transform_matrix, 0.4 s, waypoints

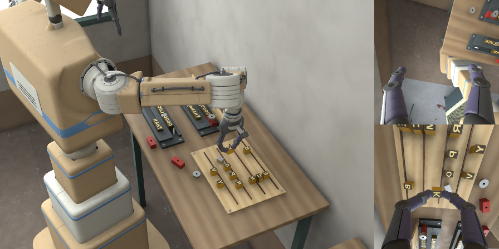R 403 -365 67, 1 0 -100, -98 20 -1, 17, tips 0 -17 146, 0 17 146. L 346 298 276, 0 0 -100, 0 -100 0, 126, tips 0 75 146, 0 -74 147. Base. Camera -433 -1168 1239, 46 57 -68, 78 -63 0
right matrix: -0.200 -0.980 0.006 0.403 -0.980 0.200 -0.001 -0.365 0.000 -0.006 -1.000 0.067; gripper: 0.017; thumb: 0.000 -0.017 0.146; index: 0.000 0.017 0.146
left matrix: 1.000 0.000 -0.002 0.346 0.000 -1.000 0.001 0.298 -0.002 -0.001 -1.000 0.276; gripper: 0.126; thumb: 0.000 0.075 0.146; index: 0.000 -0.074 0.147
base: 0.000 0.000 0.000

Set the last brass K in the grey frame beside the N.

right matrix: -0.220 -0.975 -0.002 0.368 -0.975 0.220 0.001 -0.225 -0.001 0.002 -1.000 0.073; gripper: 0.002; thumb: 0.000 -0.005 0.141; index: 0.000 0.000 0.139
left matrix: 1.000 0.000 -0.002 0.347 0.000 -1.000 0.000 0.299 -0.002 0.000 -1.000 0.276
